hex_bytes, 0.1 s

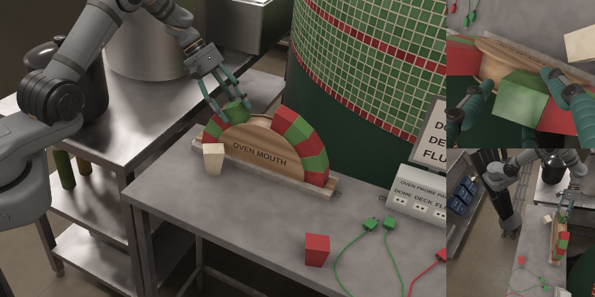R 57 643 1008, 58 76 -31, -75 33 -57, 73. Base. Camera 819, 2 62 79, 100 -3 0

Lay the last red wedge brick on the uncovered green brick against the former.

8497EA7358008008006D1800800800
